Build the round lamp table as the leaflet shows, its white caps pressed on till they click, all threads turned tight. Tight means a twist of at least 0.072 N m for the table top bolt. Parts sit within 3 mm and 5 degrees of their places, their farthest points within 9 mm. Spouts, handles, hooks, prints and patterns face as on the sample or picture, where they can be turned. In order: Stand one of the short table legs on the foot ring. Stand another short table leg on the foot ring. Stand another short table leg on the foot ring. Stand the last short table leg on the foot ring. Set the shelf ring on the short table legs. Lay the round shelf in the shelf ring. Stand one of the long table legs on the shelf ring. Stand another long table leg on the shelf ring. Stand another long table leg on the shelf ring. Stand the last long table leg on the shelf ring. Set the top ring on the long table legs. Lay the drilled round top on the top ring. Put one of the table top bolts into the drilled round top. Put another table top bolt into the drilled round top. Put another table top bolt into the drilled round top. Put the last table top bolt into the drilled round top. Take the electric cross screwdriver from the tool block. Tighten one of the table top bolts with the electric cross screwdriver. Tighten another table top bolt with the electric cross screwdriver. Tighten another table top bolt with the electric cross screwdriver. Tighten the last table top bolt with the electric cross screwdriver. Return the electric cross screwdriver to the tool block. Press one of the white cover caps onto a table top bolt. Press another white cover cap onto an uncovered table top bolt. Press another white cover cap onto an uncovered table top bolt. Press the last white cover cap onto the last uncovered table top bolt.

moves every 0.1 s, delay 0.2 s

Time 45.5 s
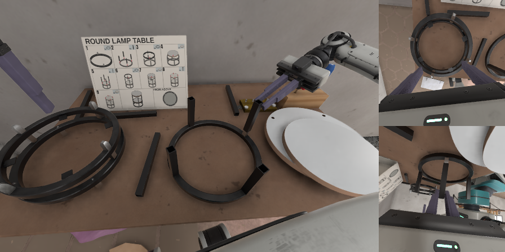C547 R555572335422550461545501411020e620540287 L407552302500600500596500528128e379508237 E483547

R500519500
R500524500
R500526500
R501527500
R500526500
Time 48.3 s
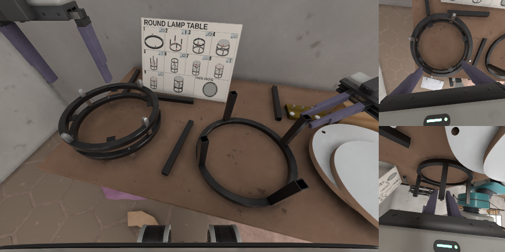C550 R584577315414549484518500402041e632541251 L433550326500600500600500500128e387507272 E500550

R504498501 L500495500
R507495501 L500489500e503492498
R512491502 L500480500e507482495
R516487503500500500505 L500472500e511475494
R511483502500499499500 L499467501500501500500e513473493
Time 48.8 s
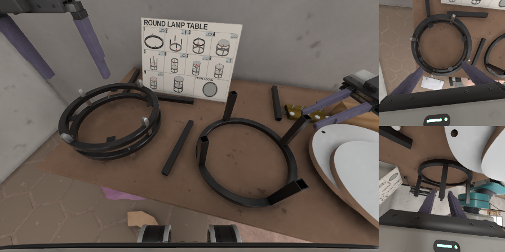C550 R587574315415550485518501402041e632540252 L433545326500600500600500500128e389503271 E500550

R501480500500498498500 L498469504501503499460e513475494
R484478498501497497500 L494483511502507499460e508488498
R467479495501496496500 L490501518502511498460e502502503
R456481494502495495500e501490498 L485521526503516497460e495514506
R450482493502495495500 L483533532505520496460e490521507
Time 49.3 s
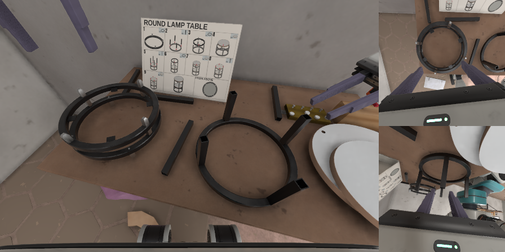C550 R583563315418554482522501402046e631537253 L430534331502600501599498489104e393494269 E500550

R447485493502495495500 L482539534506521496460e490524509
R446488493502495495500 L482540535507522496460e491524508
R445491494503495495500 L481541535507522497468e494523509
R445494494503495495500 L481540535507521497500e497523510
R445497494503495496500 L482540535508521498500e500523511
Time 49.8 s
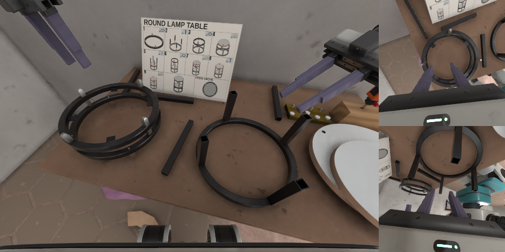C550 R554556311426563477532502405046e628532258 L421554349512599508587494451045e390506274 E500550

R445499495503495496500 L483539534508521498500e503522511
R444501495503495495500 L486535529507517498500
R444504496503495495500 L489531522506513499500
R445506496503495495500 L493524514505508500500
R446508496503495496500 L497517507503504500500
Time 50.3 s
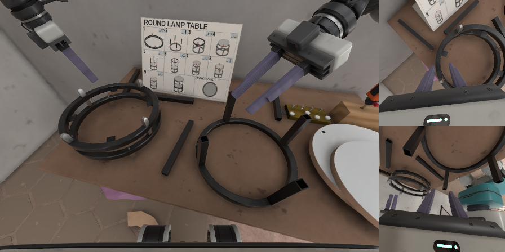C550 R524556309436572473541503409046e617528274 L412574365520597515566498424045e391518281 E500550

R446510496503495496500 L499510503
R446511497502495495500e457490528 L500505501
R446512498502495495500e452488526 L500502500
R446514498503495495500
R446515498503495496500
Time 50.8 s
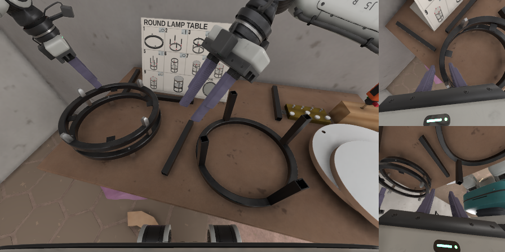C550 R494561307446579470551502414046e594523290 L411579367520597516563500422045e391521281 E500550

R447516498503495496500
R448518499503495495500
R450518499502495495500
R457518499502496496500
R467519500502497497500
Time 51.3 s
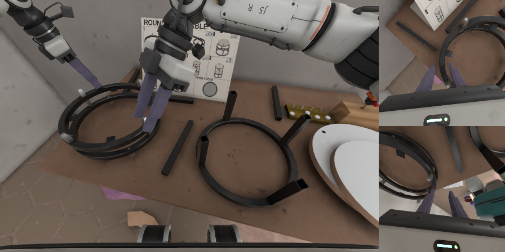C550 R465570305457585468560500420046e563522298 L411579367520597516563500422045e391521281 E500550

R480517501
R490514501
R497509501
R499505501
R500503501
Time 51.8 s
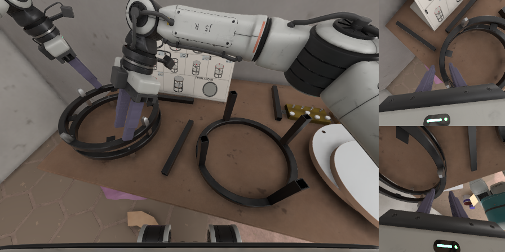C550 R455578305461586469562500422046e551525298 L411579367520597516563500422045e391521281 E500550

hold
hold
hold
R501504500 L500504500
R501509499 L500510500
R500517499500499500500 L500517500
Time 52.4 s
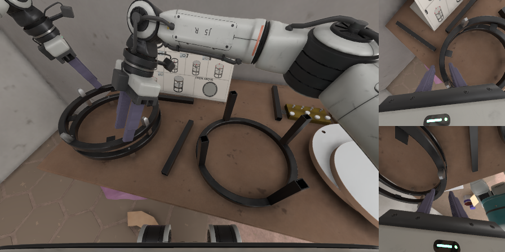C550 R455580306460586469562500422046e551526298 L411580367520596516563500422045e391521281 E500550

R500521500 L500520499
R500521500e499507501 L500520499
R501518500 L500517500
R500512500 L500512500
R500508500 L500508500
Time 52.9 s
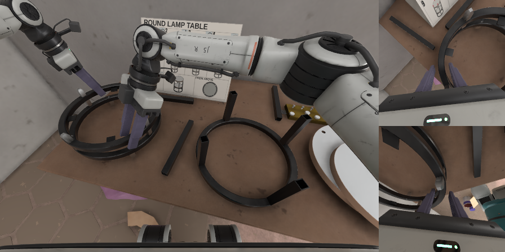C550 R455590305461586468563500422046e551530299 L411590366520597516563500422045e389525281 E500550

hold
L500501500
R500500500500500499460 L500500500500500500460
R500500500500500499460 L500500500500500500460
R500500500500500500460 L500500500500500500460
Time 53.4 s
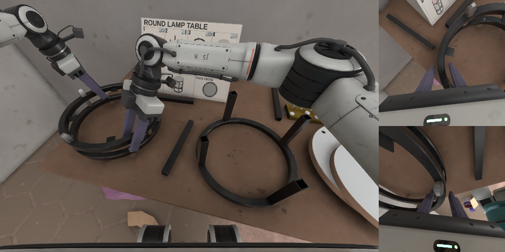C550 R455592305461587468563500422046e551531299 L411592366520597516563500422045e389526281 E500550

R500499500500500500463
L500500500500500500460
L500500499499500500478
hold
R500498500 L500499499
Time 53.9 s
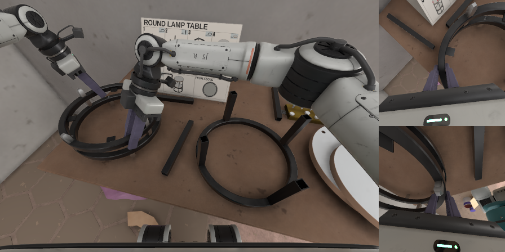C550 R455592305461587469563500422023e551531299 L411592367520597516563500422022e389526281 E500550

R500496500 L500496499
R500490500 L500491498
R501483498 L500483497
R503475494501499501500 L501473491501500500500e494485493
R506468488501497501500 L500466483501498500500
R508465481501495500500 L498464472500496500500
R510466476500494500500 L497466465500495499500
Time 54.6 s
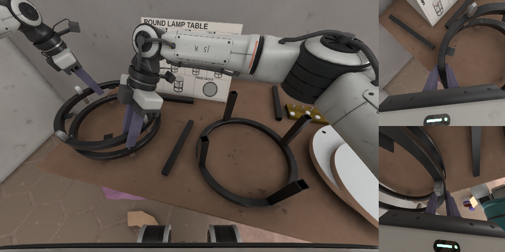C550 R456585303462587468564500423023e553526298 L411585363520597517564500423022e386521277 E500550

R511468473500493500500 L497468460500494499500
R511468473500493501500 L498468460500494500500
R510471474500494501500 L498470462499495500500
R509474478500494501500 L499474467499496499500e488495476
R507481485 L499481476499497499500
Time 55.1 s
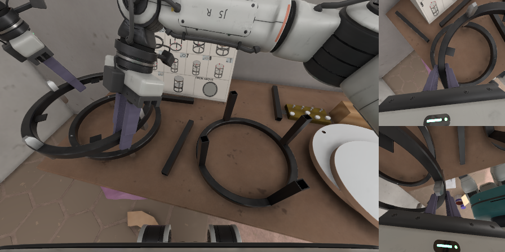C550 R461568290466587464573500431023e557518297 L409568344517597519573500432022e374518260 E500550

R504487491500497501500 L500487485
R502493496 L500493493500500499500
L500496497
hold
hold
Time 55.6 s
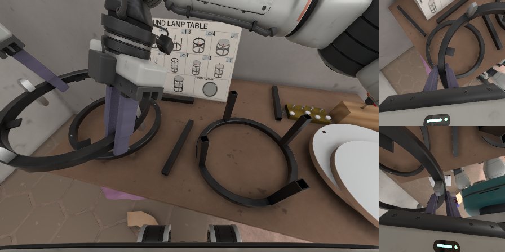C550 R464562283468587462576499435023e558515296 L409562335517597520577500436022e371517254 E500550

hold
hold
L501496499
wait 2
L502496498 B499500498
B499500491
B498500482
B497500472
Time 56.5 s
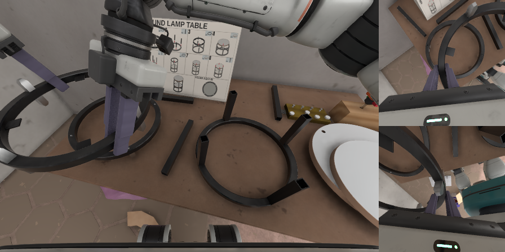C550 R464562283468587462576500435023e558516297 L409562335516597520577500436022e372517254 E500550

L502496499 B497500463
R501497500 L502496500500502499500 B496500454
R501497501 B495500447
L502496499 B494500440
B494501434
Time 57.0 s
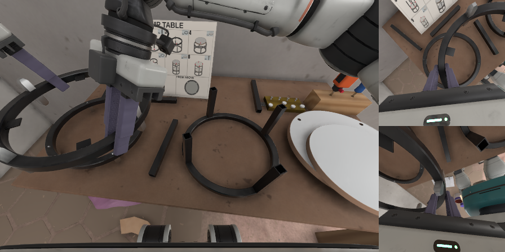C550 R464562284468587462576500435023e559515296 L409562335517597520576500436022e372517254 E500550

L502497499 B494501429
B493501425
R501497500 B493500422
B493500420
B493500419
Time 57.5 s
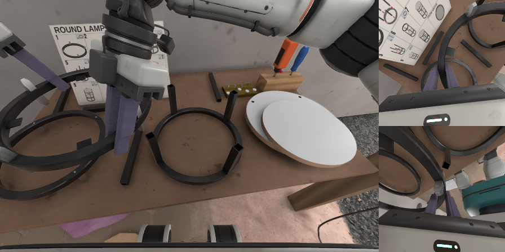C550 R464561284468587462576500435023e559516297 L409562336517597520576500435022e372517255 E500550

B493501420
B493501422
B493501425
B493500429
B494500434
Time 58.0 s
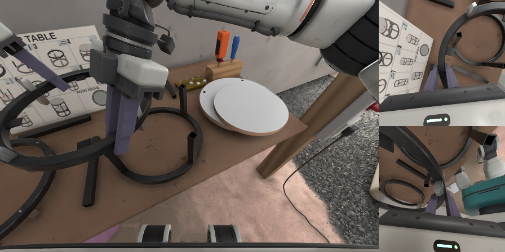C550 R464561284468587462576500435023e559516296 L409562336517597520576500435022e372517255 E500550

B495500440
B495500447
B496500455
L500496498 B497501464
R499498500 B498501473
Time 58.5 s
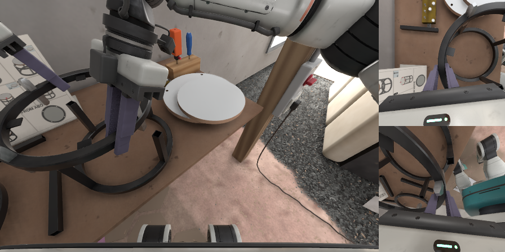C550 R464561284468587462576500435023e559516297 L409562336517597520576500435022e372517255 E500550

L499497498 B498500482
B499499491
L500496497
hold
hold
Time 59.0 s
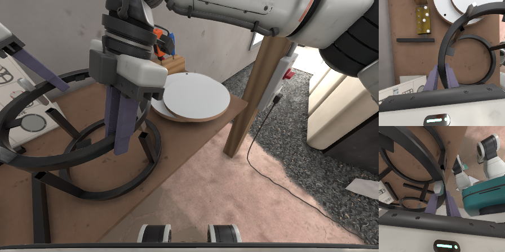C550 R464562284468587462576500435023e558516296 L409562335516597520577500436022e371517254 E500550

R500497500
hold
L501497499
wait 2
R500500500500500500500 L500500499500501500500
R500504499 L499504499
R499508499 L499508498
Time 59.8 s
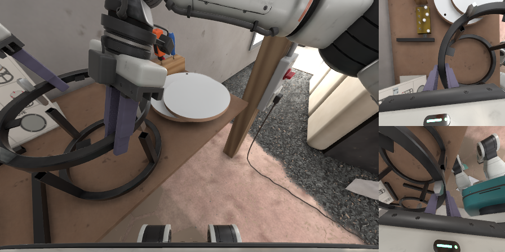C550 R463562284468587462576500435023e558516297 L409562335517597520576500436022e371517254 E500550

R499509499 L499509498
R500508499 L499507498
R501507500 L500505499
R501506500 L500505499
R501506500 L500506499
